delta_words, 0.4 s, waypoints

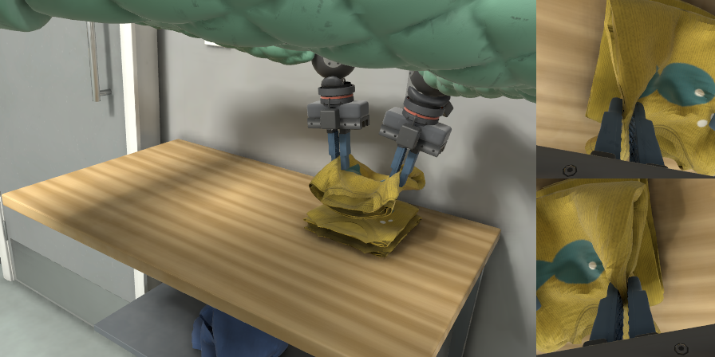R 261 336 874, -15 98 10, 83 18 -52, 7. L 160 334 938, 14 99 -9, 83 -17 -53, 9. Base. Camera 1283, 2 37 93, 100 -5 0

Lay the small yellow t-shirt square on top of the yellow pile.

R down 24 tipaway 0 close 1 L down 25 ccw 1 close 1 B500500500
